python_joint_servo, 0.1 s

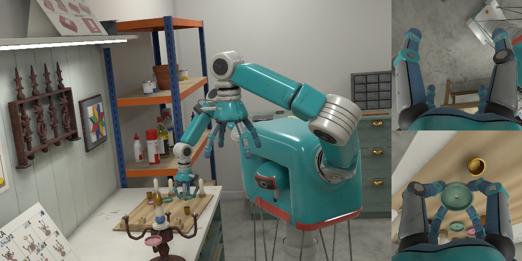R joints 49 121 -90 124 94 -44 44, 218 -555 78, 1 0 -100, 85 -53 1, 50, tips 0 -32 122, 31 0 122, 0 32 122, -32 0 123. L joints 119 72 -72 92 -55 115 -34, 384 274 490, 0 0 -100, 0 -100 0, 126, tips 0 73 123, 73 0 123, 0 -73 123, -73 0 123. Torso joints 450. Base. Camera 891 1271 774, -37 -91 -20, -91 39 -9
right.servo_j([0.853, 2.105, -1.575, 2.158, 1.641, -0.773, 0.770])
right.gripper.move(0.050)
right.move_thumb(0.000, -0.032, 0.122)
right.move_index(0.031, 0.000, 0.122)
right.move_middle(0.000, 0.032, 0.122)
right.move_ring(-0.032, 0.000, 0.123)
left.servo_j([2.080, 1.251, -1.250, 1.609, -0.963, 2.013, -0.601])
left.gripper.move(0.126)
left.move_thumb(0.000, 0.073, 0.123)
left.move_index(0.073, 0.000, 0.123)
left.move_middle(0.000, -0.073, 0.123)
left.move_ring(-0.073, 0.000, 0.123)
torso.move(0.450)
base.move(0.000, 0.000, 0.000)

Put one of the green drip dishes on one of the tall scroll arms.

right.servo_j([0.919, 2.011, -1.446, 2.201, 1.610, -0.935, 0.930])
right.gripper.move(0.036)
right.move_thumb(0.000, -0.021, 0.120)
right.move_index(0.015, 0.000, 0.117)
right.move_middle(0.000, 0.016, 0.117)
right.move_ring(-0.015, 0.000, 0.117)
